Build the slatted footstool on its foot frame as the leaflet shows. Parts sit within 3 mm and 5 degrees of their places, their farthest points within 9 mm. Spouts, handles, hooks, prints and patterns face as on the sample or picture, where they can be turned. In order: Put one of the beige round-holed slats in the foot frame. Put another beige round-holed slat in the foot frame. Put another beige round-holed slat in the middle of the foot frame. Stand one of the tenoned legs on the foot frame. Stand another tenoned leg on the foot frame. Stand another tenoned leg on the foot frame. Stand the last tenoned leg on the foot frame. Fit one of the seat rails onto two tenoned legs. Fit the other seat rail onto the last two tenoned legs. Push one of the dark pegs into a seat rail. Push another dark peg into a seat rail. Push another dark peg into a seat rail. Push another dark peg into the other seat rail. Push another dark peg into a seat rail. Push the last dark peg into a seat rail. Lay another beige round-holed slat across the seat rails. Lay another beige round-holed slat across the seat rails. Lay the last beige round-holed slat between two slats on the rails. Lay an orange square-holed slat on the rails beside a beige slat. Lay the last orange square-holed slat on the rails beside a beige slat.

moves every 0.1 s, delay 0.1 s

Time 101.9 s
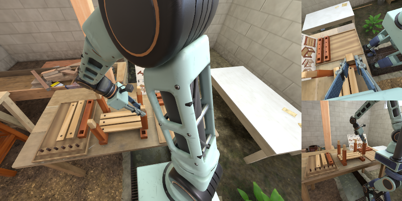C549 R486620337558581509515500401023e502509288

R498512497
R500507500
hold
hold
R500499500500500499500
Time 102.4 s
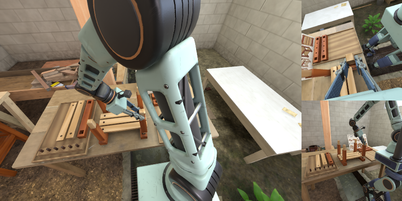C549 R485625335558581509514500401023e498511290

hold
hold
hold
R500499500500500501500
R499498500500500502500
R499498500500501502500
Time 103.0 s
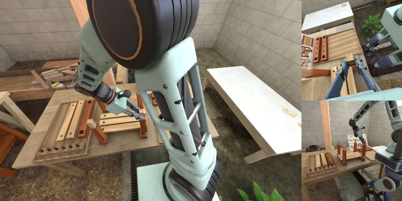C549 R485624335558581509514500401023e498511290

R500499500500501502500
R500499500
hold
hold
hold
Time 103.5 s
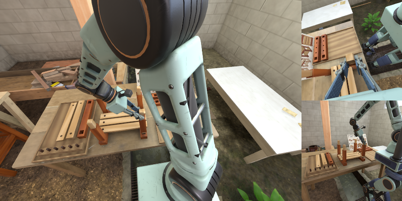C549 R485624335556582508514501401023e499510289

hold
R500503500499499501500
R500506500
R500507500500499501500
R500506500
R500506500
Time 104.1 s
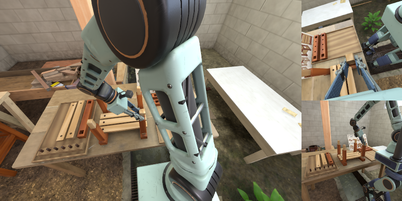C549 R485626335555583508515500401023e499510289

R500507500
R500510500
R500513500
R500512500
hold
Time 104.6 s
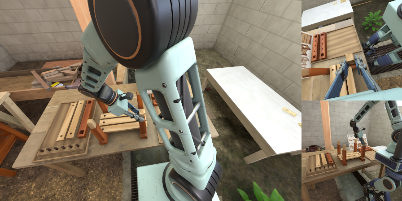C549 R484629336556583509515500401023e497511291

R501508500
hold
R501508500
R501511499
R501515499
R502516499
